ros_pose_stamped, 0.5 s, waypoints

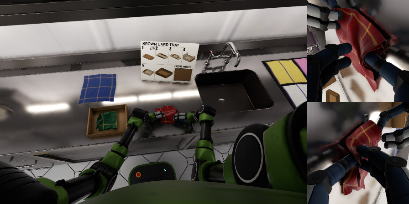R 433 -216 35, 29 80 -53, 19 50 85, 0, tips 0 -7 146, 12 6 148, -12 7 147. L 458 -121 42, 23 -80 -56, -5 57 -82, 18, tips 0 19 145, 12 -17 147, -12 -17 146. Base. Camera 98 -11 928, 48 -7 -88, -15 -99 0
right_pose: {position: {x: 0.4332, y: -0.2160, z: 0.0347}, orientation: {x: 0.154, y: 0.861, z: 0.477, w: 0.085}}
right_gripper: {position: 0.0000}
right_thumb: {thumb_x: 0.0000, thumb_y: -0.0070, thumb_z: 0.1461}
right_index: {index_x: 0.0115, index_y: 0.0061, index_z: 0.1485}
right_middle: {middle_x: -0.0115, middle_y: 0.0071, middle_z: 0.1475}
left_pose: {position: {x: 0.4578, y: -0.1207, z: 0.0415}, orientation: {x: -0.073, y: 0.880, z: -0.460, w: 0.091}}
left_gripper: {position: 0.0184}
left_thumb: {thumb_x: 0.0000, thumb_y: 0.0186, thumb_z: 0.1451}
left_index: {index_x: 0.0115, index_y: -0.0171, index_z: 0.1467}
left_middle: {middle_x: -0.0115, middle_y: -0.0169, middle_z: 0.1463}
base: {forward: 0.0000, left: 0.0000, turn_left: 0.000}

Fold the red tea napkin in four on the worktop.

right_pose: {position: {x: 0.4332, y: -0.2159, z: 0.0347}, orientation: {x: 0.154, y: 0.861, z: 0.477, w: 0.085}}
right_thumb: {thumb_x: 0.0000, thumb_y: 0.0033, thumb_z: 0.1418}
right_index: {index_x: 0.0115, index_y: -0.0040, index_z: 0.1442}
right_middle: {middle_x: -0.0115, middle_y: -0.0023, middle_z: 0.1431}
left_pose: {position: {x: 0.4479, y: -0.1212, z: 0.0390}, orientation: {x: -0.009, y: 0.886, z: -0.451, w: 0.112}}
left_gripper: {position: 0.0189}
left_thumb: {thumb_x: 0.0000, thumb_y: 0.0187, thumb_z: 0.1451}
left_index: {index_x: 0.0115, index_y: -0.0175, index_z: 0.1466}
left_middle: {middle_x: -0.0115, middle_y: -0.0169, middle_z: 0.1462}
base: {forward: 0.0000, left: -0.0001, turn_left: 0.000}
